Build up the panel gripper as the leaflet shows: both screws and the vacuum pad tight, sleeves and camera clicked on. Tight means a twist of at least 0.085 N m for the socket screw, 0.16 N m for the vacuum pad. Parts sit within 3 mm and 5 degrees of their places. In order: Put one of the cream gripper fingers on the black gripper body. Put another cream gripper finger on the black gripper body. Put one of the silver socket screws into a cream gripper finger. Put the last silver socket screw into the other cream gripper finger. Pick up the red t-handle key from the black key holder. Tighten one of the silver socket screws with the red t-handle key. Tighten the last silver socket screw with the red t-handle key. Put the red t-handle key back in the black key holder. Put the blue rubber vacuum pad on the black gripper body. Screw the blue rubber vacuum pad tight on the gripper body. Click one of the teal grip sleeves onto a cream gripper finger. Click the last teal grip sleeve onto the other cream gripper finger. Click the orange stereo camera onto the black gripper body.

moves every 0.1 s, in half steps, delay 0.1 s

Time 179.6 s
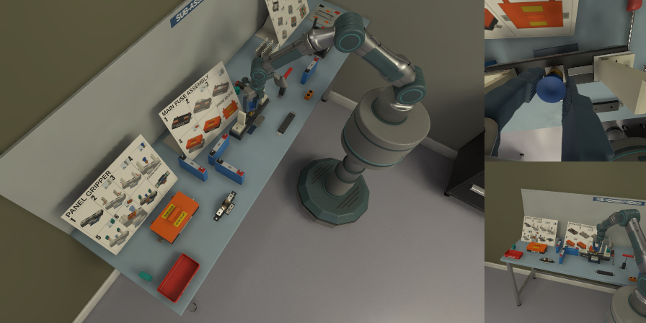C561 R531799492500600501589500545035e606677483

R505498482498622501500
R500498482498622501500
R497498484496622502500
R493498486496622502500
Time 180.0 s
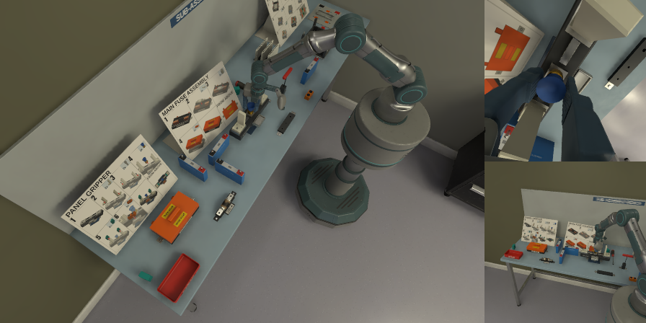C561 R531799488501600501592500461035e606676481

R490498487497622504500
R487498491499622503500
R485498496499624503500
R484498499499624503500
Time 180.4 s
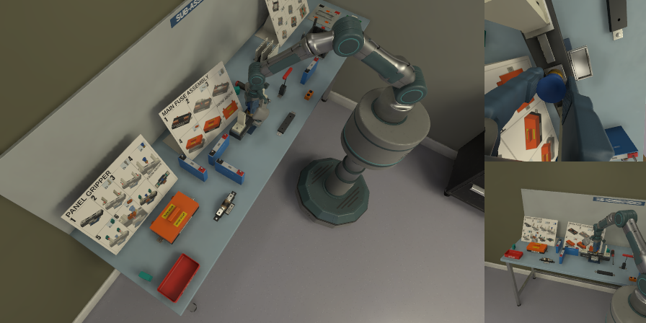C561 R528799485502600500530500405035e605678480

R484498503500622504500
R486498507502622504500
R488498512501622502500
R490498516501622502500
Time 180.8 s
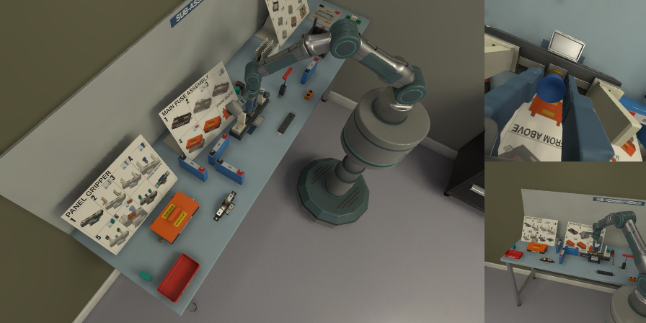C561 R524799485501600499447500415035e603681480

R493498519503622501500
R496498520503622501500
R501498521503622501500
R506498522503622501500
